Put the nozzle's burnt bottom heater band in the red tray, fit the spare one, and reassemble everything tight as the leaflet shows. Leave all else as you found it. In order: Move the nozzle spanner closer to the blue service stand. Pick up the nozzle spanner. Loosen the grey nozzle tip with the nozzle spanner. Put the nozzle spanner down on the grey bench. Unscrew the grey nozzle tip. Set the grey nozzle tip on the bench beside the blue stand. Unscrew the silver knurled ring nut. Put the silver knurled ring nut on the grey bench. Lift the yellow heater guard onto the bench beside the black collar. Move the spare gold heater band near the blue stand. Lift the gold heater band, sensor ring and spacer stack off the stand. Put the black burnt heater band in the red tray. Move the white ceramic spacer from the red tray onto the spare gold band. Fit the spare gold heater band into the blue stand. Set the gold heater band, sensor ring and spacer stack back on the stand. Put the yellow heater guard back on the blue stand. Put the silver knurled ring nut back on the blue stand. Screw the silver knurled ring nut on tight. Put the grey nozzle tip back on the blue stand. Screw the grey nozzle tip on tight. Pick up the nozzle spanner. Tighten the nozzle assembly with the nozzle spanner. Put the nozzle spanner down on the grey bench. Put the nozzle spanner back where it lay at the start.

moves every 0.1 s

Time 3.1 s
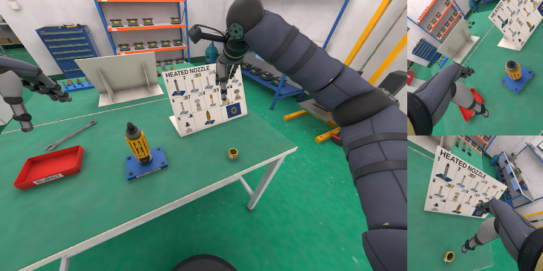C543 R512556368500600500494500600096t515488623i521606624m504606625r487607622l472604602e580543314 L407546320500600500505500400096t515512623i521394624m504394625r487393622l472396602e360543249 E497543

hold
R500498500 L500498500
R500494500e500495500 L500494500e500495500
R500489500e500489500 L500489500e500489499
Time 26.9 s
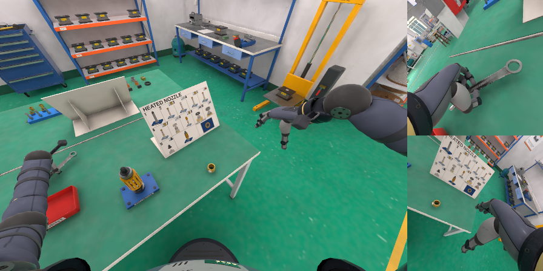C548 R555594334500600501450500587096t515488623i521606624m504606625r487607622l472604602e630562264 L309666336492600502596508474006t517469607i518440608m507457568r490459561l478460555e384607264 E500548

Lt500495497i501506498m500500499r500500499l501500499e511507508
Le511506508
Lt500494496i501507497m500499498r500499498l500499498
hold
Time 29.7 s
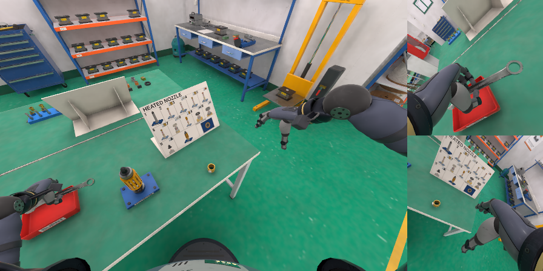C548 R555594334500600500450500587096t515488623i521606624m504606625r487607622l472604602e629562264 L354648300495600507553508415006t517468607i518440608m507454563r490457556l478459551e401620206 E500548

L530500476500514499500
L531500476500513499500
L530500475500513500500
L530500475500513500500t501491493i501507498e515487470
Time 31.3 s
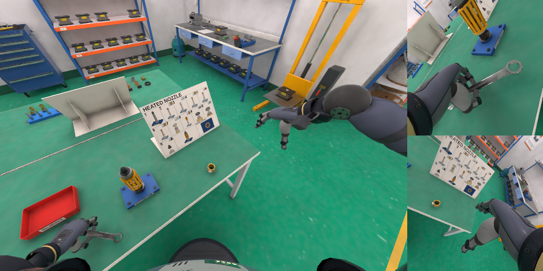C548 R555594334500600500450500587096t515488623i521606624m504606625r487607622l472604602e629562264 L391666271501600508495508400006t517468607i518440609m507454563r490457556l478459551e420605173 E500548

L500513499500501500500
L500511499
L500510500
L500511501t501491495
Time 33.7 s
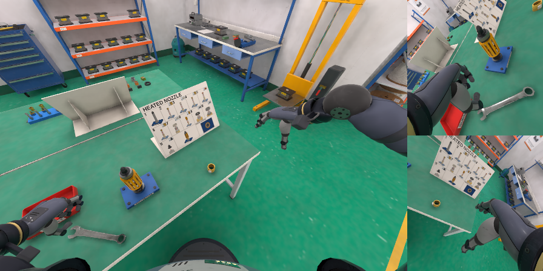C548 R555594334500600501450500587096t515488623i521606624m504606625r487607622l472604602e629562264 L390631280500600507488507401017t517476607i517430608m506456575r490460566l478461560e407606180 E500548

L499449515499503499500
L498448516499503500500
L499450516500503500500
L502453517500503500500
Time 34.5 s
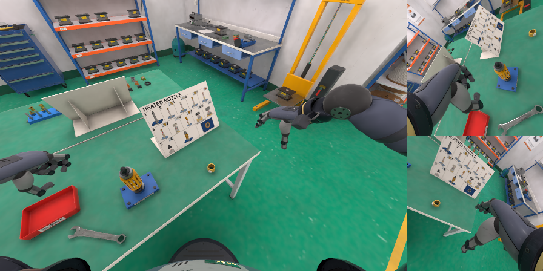C548 R555594334500600501450500587096t515488623i521606624m504606625r487607622l472604602e629562264 L396596296501600504477504403017t517476607i517430608m506456575r490460566l478461560e372591206 E500548

L537497535499507500500
L539499536499508500500
L540500537500508500500
L540500537500508500500
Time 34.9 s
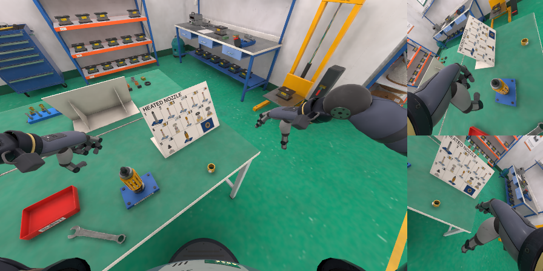C548 R555594334500600501450500587096t515488623i521606624m504606625r487607622l472604602e629562264 L412595311500600502466502406017t517476607i517430608m506456575r490460566l478461560e360573226 E500548

L540500537500508500500
L540500537500508500500
L538501535500507500500e510432555
L534501532500506499500e518449551
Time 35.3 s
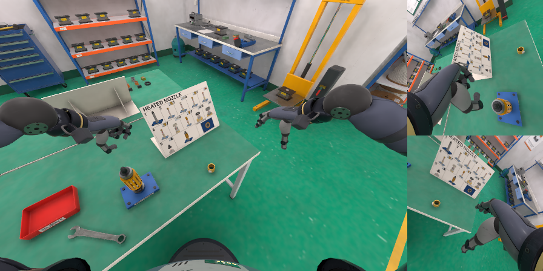C548 R555594334500600501450500587096t515488623i521606624m504606625r487607622l472604602e629562264 L429595327499600500455500410017t517476607i517430608m506456575r490460566l478461560e360541250 E500548

L528501525500505499500e517468540
L520500518500504499500
L511500510
L503499504501501499500
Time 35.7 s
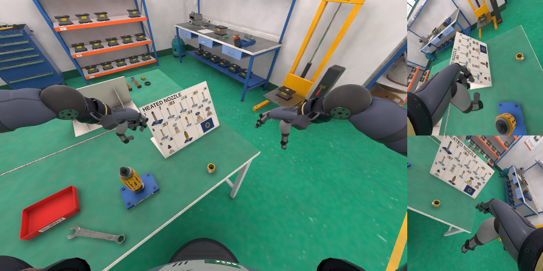C548 R555594334500600500450500587096t515488623i521606624m504606625r487607622l472604602e629562264 L438595335500600499450499413017t517476607i517430608m506456575r490460566l478461560e366530263 E500548

L500500500
hold
hold
B500500504
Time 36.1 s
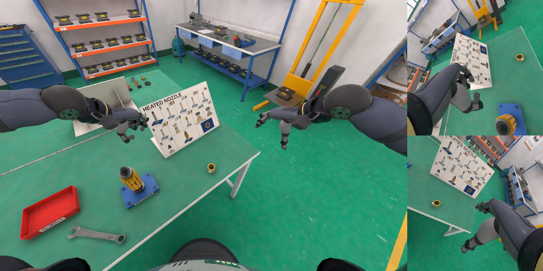C548 R555594334500600501450500587096t515488623i521606624m504606625r487607622l472604602e629562264 L438595335500600500450500413017t517476607i517430608m506456575r490460566l478461560e366531263 E500548

B500500514
B500500529
R498500500 L498500499 B500500543
L497500499 B500500554
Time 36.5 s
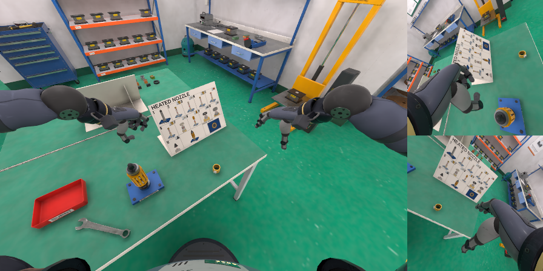C548 R555594334500600501450499587096t515488623i521606624m504606625r487607622l472604602e629562264 L438595335500600500450500413017t517476607i517430608m506456575r490460566l478461560e365531263 E500548

B500500563
R499499500 B500500570
B500500575
B500500577
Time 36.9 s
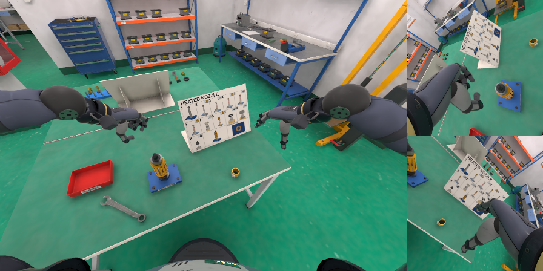C548 R555594334500600500450500587096t515488623i521606624m504606625r487607622l472604602e629562264 L438595335500600500450500413017t517476607i517430608m506456575r490460566l478461560e365531262 E500548

R499500500 L499500499 B500500576
B500500573
B500500567
B500500560
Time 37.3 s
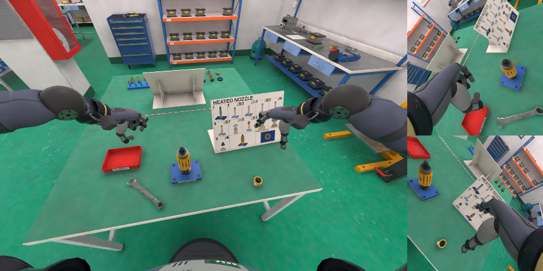C548 R555594334500600500450500587096t515488623i521606624m504606625r487607622l472604602e629562264 L438596335500600500450500413017t517476607i517430608m506456575r490460566l478461560e366531262 E500548

B500500549
R502500499 L502499500 B500500537
B500500524
L502500501 B500500511
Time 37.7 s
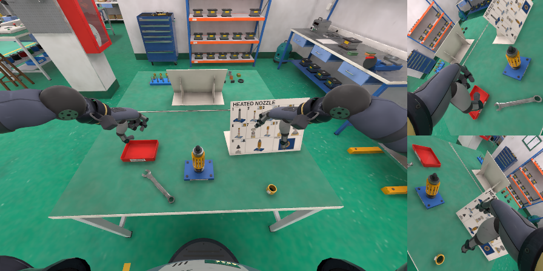C548 R555594334500600500450500587096t515488623i521606624m504606625r487607622l472604602e630562264 L438595335500600500450500413017t517476607i517430608m506456575r490460566l478461560e366531262 E500548

R502500499
hold
hold
hold
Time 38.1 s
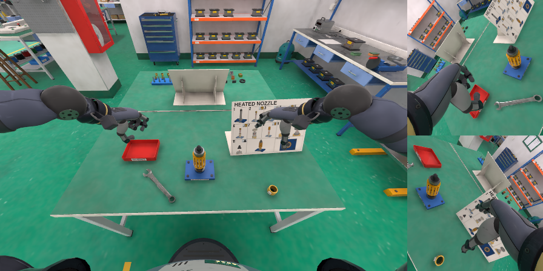C548 R555594334500600501450500587096t515488623i521606624m504606625r487607622l472604602e629562264 L438595335500600500450500413017t517476607i517430608m506456575r490460566l478461560e366531263 E500548

hold
hold
hold
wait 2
Ri501500500r500492501l500499501
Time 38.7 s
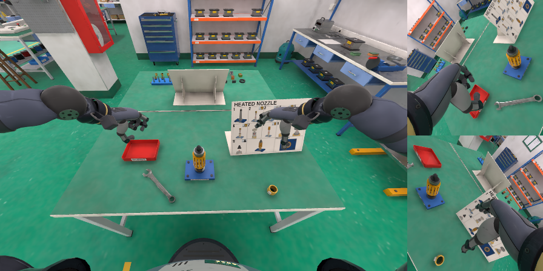C548 R555594334500600500450500587096t515488623i521606624m504606625r487606622l472604602e629562264 L438595335500600500450500413017t517476607i517430608m506456575r490460566l478461560e366531263 E500548

Ri502500500m501500500r500462496l502480507
Ri502500500m502500500r502437471l505448498
Rm502500500r502448450l507438471
Rr502475452l505460452
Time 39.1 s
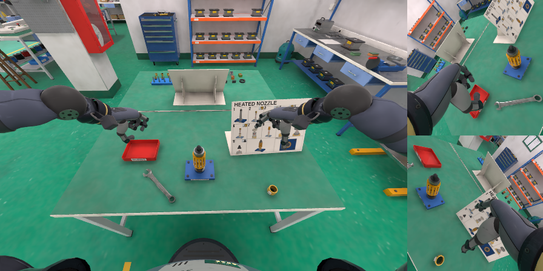C548 R555594334500600500450500587096t515488623i523606624m506606625r489541582l478542588e629562264 L438595335500600500450500413017t517476607i517430608m506456575r490460566l478461560e366531263 E500548

Rr501496474l502488464
Rl500501483
hold
Rr500500499
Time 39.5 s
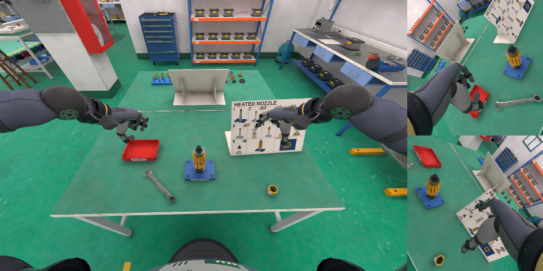C548 R555594334500600501450500587096t515488623i523606624m506606625r490540567l478539561e629562264 L438595335500600500450500413017t517476607i517430608m506456575r490460566l478461560e366531263 E500548

Rl500500499 Le497509500
Le496516501
Le496516500
hold
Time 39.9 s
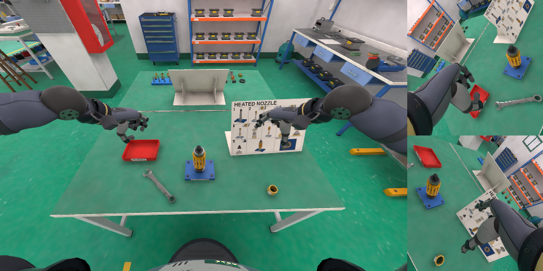C548 R555594334500600500450500587096t515488623i523606624m506606625r490540567l478539560e629562264 L438595335500600500450500413017t517476607i517430608m506456575r490460566l478461560e365536263 E500548

hold
hold
hold
hold
hold
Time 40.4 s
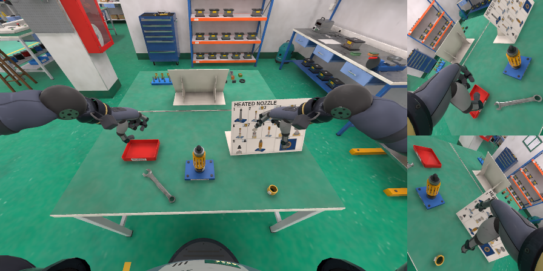C548 R555594334500600501450500587096t515488623i523606624m506606625r490540567l478539560e629562264 L438595335500600500450500413017t517476607i517430608m506456575r490460566l478461560e364536263 E500548

R492505497500495500500 L497513500t499506500i499493500
R484511495500490500500 L494528500500499500500t498511503i498489503e500500501
R477516493500485500500 L490541501501498500500e502496503
R473518492500482500500t500504501i500493501m500496500 L488547502501497499500e504495507
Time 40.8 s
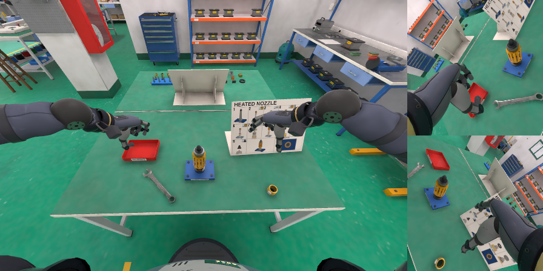C548 R549598332500600500439500579096t515488623i523606624m506606625r490540567l478539560e628564266 L436606335500600500451500413031t515485609i515421610m506456575r490460566l478461560e365536264 E500548

R471519491500481500500t500512501i500485501m500488500 L487551501501497499500i500499500e505498511
R470520491500481500500i501486501m500488500 L487552501501497500500t500501500e506502515
R471520491500481500500t500513500i501489500m500488500 L487552501501498500500e505510516
R472519491500482500500t500512500i500489500m500488500 L487551501501498500500e504517516
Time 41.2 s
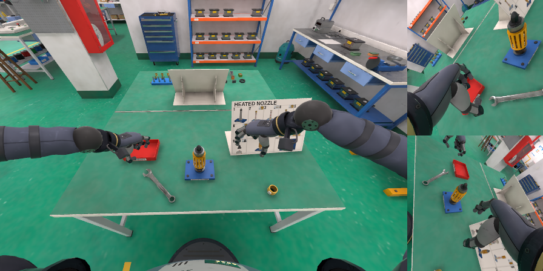C548 R537606328500600500419500559076t515501624i524589626m506593625r490540567l478539560e624570273 L430628336501600501455501411034t515487609i515420610m506456575r490460566l478461560e367537270 E500548

R477515492500485500500t500513500i500489500m500488500 L490541500501498500500e503517513
R482512494500489501500t500506500i500496500m500489500 L493531500501498500500e505509513
R485510495500491501500t500504500i500497500m500495500 L494525501e510499518
R486509495500491500500t500503500m500497500 L494524501501499500500e517493525
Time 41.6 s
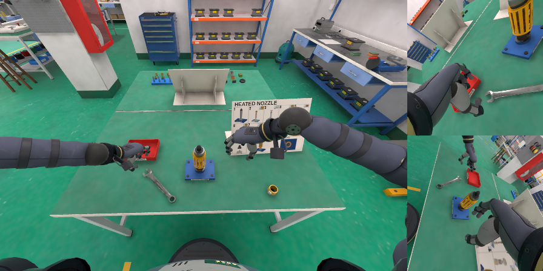C548 R529612325500600500410500543054t515512624i524580626m506580625r490540567l478539560e620574278 L427643336501600502457502410034t515487609i515420610m506456575r490460566l478461560e370540277 E500548

R488508496500491500500i500497500 L495521501e521489528
R489509496500492500500t501513499i499492499m500493499r500501498l501500498 L496518500500498500500e525487530
R489508496500493500500t500503500i500498500m500498500r500500499l501500499 L496516501501498500500e532486534
R489507496500493500500t500499500i500502500m500501500 L497513500501499499500e538486535
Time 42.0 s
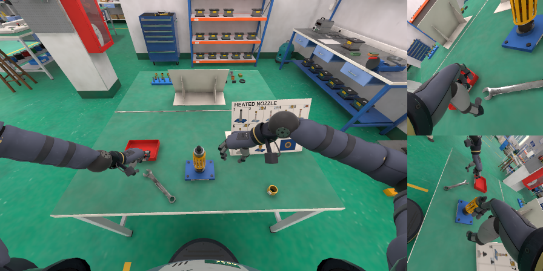C548 R523616324500600500405500532039t516520624i523574625m506575625r490540565l479539559e617576281 L424652336500600503459503409034t515487609i515420610m506456575r490460566l478461560e381536289 E500548

R489507496500493500500r500500501l500500501 L499507500e534487528
R492505498500495500500 Le523492517
R496502499
R499500499500499500500 L500500500
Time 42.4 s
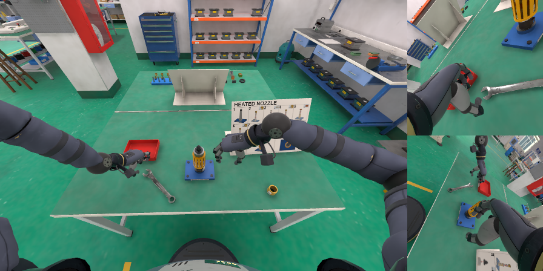C548 R520618323500600500403500525048t515516624i524578625m506578625r490540566l479539560e614578284 L424653336501600503459503409034t515487609i515420610m506456575r490460566l478461560e390532297 E500548

hold
hold
hold
hold
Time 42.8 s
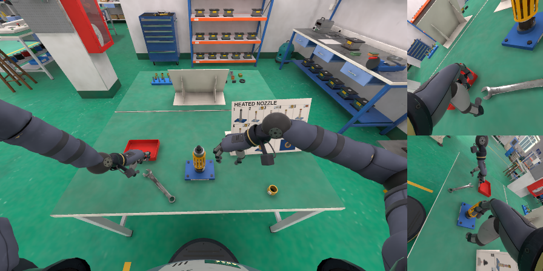C548 R520618323500600500403500524048t515516624i524578625m506578625r490540566l479539560e614578284 L424654336501600503459503409034t515487609i515420610m506456575r490460566l478461560e390532297 E500548

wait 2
L499500500
L497498501500499500500
L495496503500498500500e495498495
L493493504501496501500e493497493
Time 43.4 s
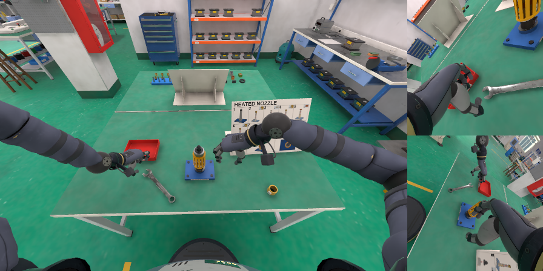C548 R520618323500600500403500524048t515516624i524578625m506578625r490540566l479539560e614578284 L423653337501600503460503408034t515487609i515420610m506456575r490460566l478461560e389532296 E500548

L490491505502495501500e490496490
L488489506502494501500e488495488
L486488505501493501500e486495485
L486486505500492500500e485495483
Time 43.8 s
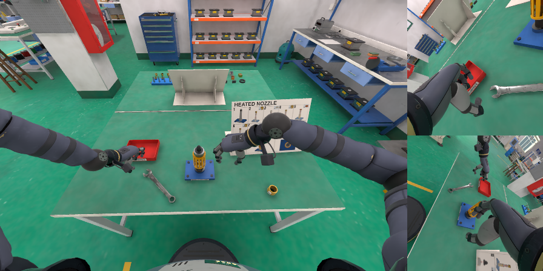C548 R520618323500600500403500524048t515516624i524578625m506578625r490540566l479539560e614578284 L418649340499600505468505405034t515487609i515420610m506456575r490460566l478461560e385530291 E500548

L486485505500491499500e483496480
L486482504501491498500e482496477
L487481503500491497500e481496474
L487479502500490496500e480500472
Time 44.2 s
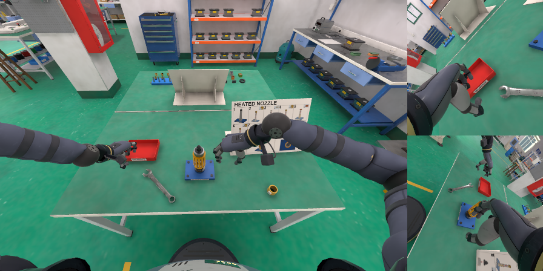C548 R520618323500600500403500524048t515516624i524578625m506578625r490540566l479539560e614578284 L412641341502600506482506402034t515487609i515420610m506456575r490460566l478461560e377528282 E500548

L486477501501488495500e479500468
L485475498501487494500e479502464
L487475495501486493500e479506461
L492476492500487492500e480510460
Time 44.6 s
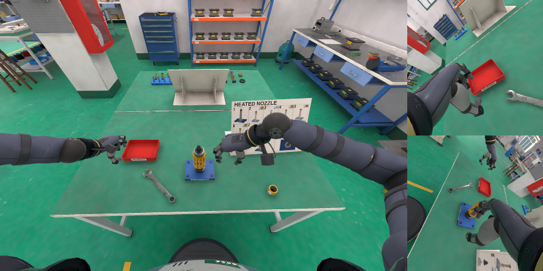C548 R520618323500600500403500524048t515516624i524578625m506578625r490540566l479539560e614578284 L407632341508599508498508400034t515487609i515420610m506456575r490460566l478461560e368529266 E500548

L499479489499490490500e481517460
L508481488498492487500e483521462
L518481487497495485500e486525466
L523481487497499485500e489531469
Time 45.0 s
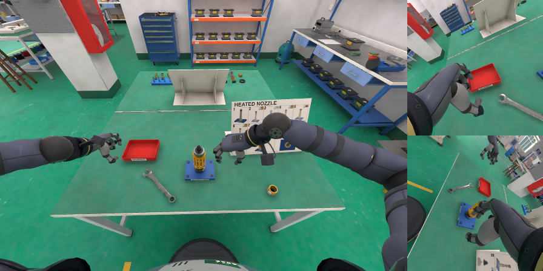C548 R520618323500600500403500524048t515516624i524578625m506578625r490540566l479539560e614578284 L410622336526596508515504401034t515487609i515420610m506456575r490460566l478461560e360538250 E500548

L517489490499503490500e491540472
L499505495502506500500e494549475
L485519499503508508500e498553478
L483527501503509511500e503556484
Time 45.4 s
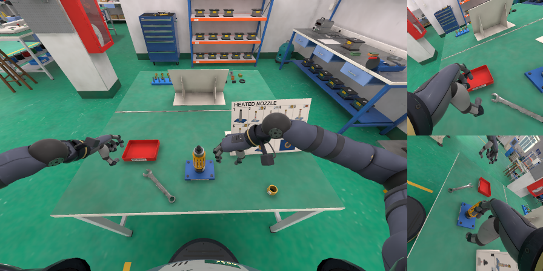C548 R520618323500600500403500524048t515516624i524578625m506578625r490540566l479539560e614578284 L411623333530595507508505400034t515487609i515420610m506456575r490460566l478461560e357558239 E500548

L490529501502510512500e507555490
L497530501501510511500e511552495
L504528501500511510500e514549499
L510526502500512509500e516545502
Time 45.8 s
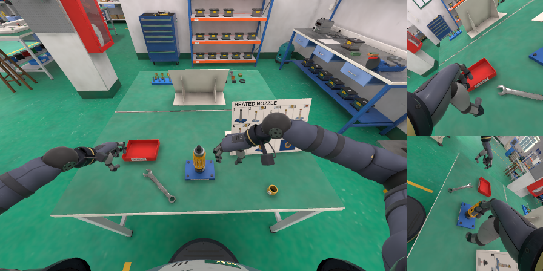C548 R520618323500600500403500524048t515516624i524578625m506578625r490540566l479539560e614578284 L409635334516599505491507401034t515487609i515420610m506456575r490460566l478461560e362580236 E500548

L513524503500512508500e517541504
L516520503500511506500e517536506
L517517504500511505500e517531507
L518514504500511505500e516527508
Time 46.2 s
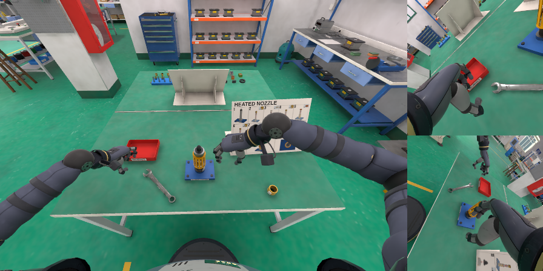C548 R520618323500600500403500524048t515516624i524578625m506578625r490540566l479539560e614578284 L415644335507600503474505404034t515487609i515420610m506456575r490460566l478461560e369596239 E500548

L517511503501510504500e515522507
L515509502501508503500e513517506
L512506502500506502500e510513505
L508504502500504502500e507509505
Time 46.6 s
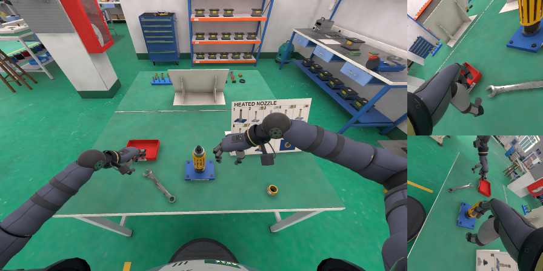C548 R520618323500600500403500524048t515516624i524578625m506578625r490540566l479539560e614578284 L421648336502600503462504408034t515487609i515420610m506456575r490460566l478461560e375604241 E500548

L505502501500503501500e504505502
hold
L500500500
hold
hold
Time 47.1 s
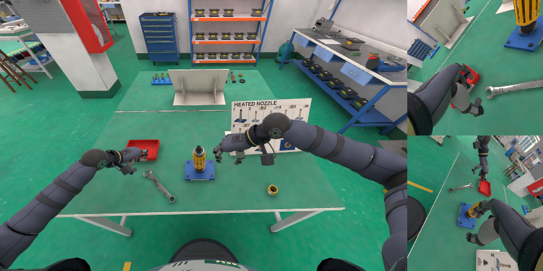C548 R520618323500600500403500524048t515516624i524578625m506578625r490540566l479539560e614578284 L423649337501600503459503409034t515487609i515420610m506456575r490460566l478461560e376605242 E500548

R493505498500496500500
R485510495500491500500 L500502500
R478514493500486500500 L500513500
R475517492500483500500 L500525500500499500500
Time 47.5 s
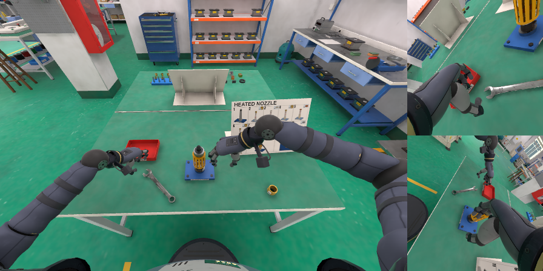C548 R514622321500600500401500512048t515516624i524578625m506578625r490540566l479539560e610581287 L423651337501600503459503409034t515487609i515420610m506456575r490460566l478461560e376606242 E500548

R473519491500482500500 L500527500
R472518491500482501500 L500522499
R472518491500482500500 L500512499
R472519491500482500500 L500504500501500500500
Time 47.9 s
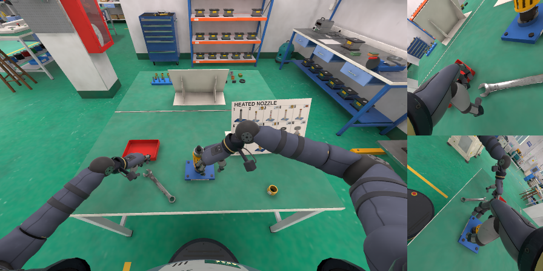C548 R503630317500600500401500486048t515516624i524578625m506578625r490540566l479539560e599587294 L423660336501600503460503408034t515487609i515420610m506456575r490460566l478461560e379609241 E500548

R472519491500482500500
R472519491500482500500
R473519491500482500500
R472518491500483501500
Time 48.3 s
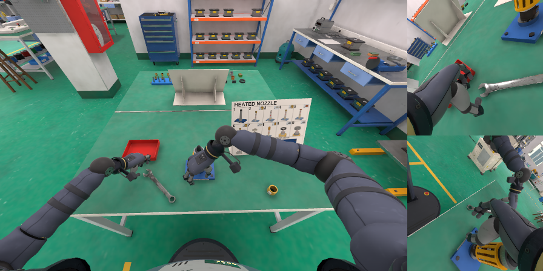C548 R491638313500600500409500460048t515516624i524578625m506578625r490540566l479539560e586592300 L423660336501600504460504408034t515487609i515420610m506456575r490460566l478461560e379609240 E500548

R472518491500483500500
R472519491500482500500
R473519491500482500500
R472518491500482500500e462504507
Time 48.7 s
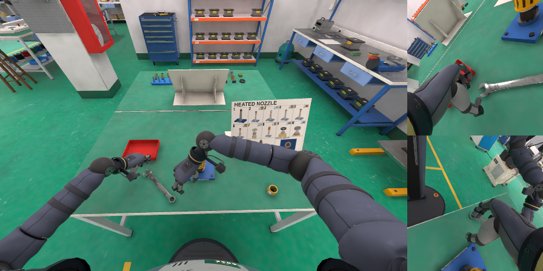C548 R479646310500600500422500437048t515516624i524578625m506578625r490540566l479539560e570596303 L423660336501600504460504408034t515487609i515420610m506456575r490460566l478461560e379609240 E500548

R472518491500482500500
R473518491500482501500
R475517492500484501500
R478515493500486500500
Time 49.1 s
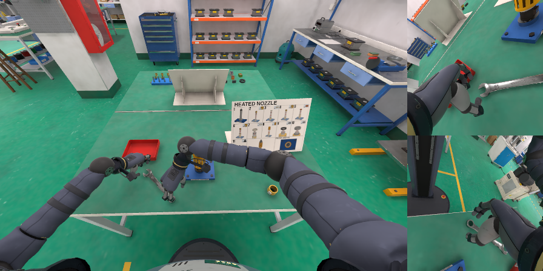C548 R467654306500600499441499419048t515516624i524578625m506578625r490540566l479539560e553598305 L423660336501600504460504408034t515487609i515420610m506456575r490460566l478461560e379609240 E500548

R483511494500489500500
R488507496501492500500
R495504498
R499501500
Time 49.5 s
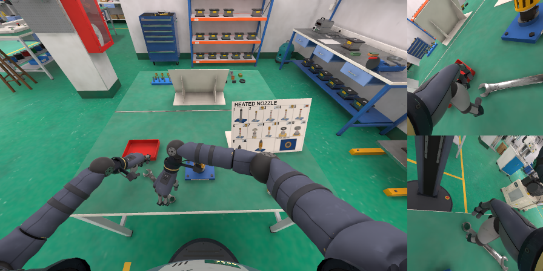C548 R462658304500600500452500412048t515516624i524578625m506578625r490540566l479539560e544598304 L423660336501600504460504408034t515487609i515420610m506456575r490460566l478461560e379609240 E500548

hold
hold
hold
hold
hold
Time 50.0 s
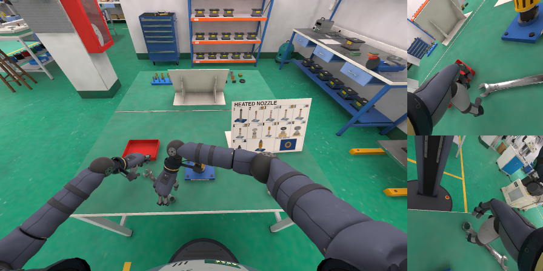C548 R462658304500600500451500413048t515516624i524578625m506578625r490540566l479539560e544598304 L423660336501600504460504408034t515487609i515420610m506456575r490460566l478461560e379609240 E500548

R499510499500502500500 L501511502500502500500
R498519498500504500500 L502521503500504500500
R498519498 L502523503
R498513499500502500500 L501518503500502500500
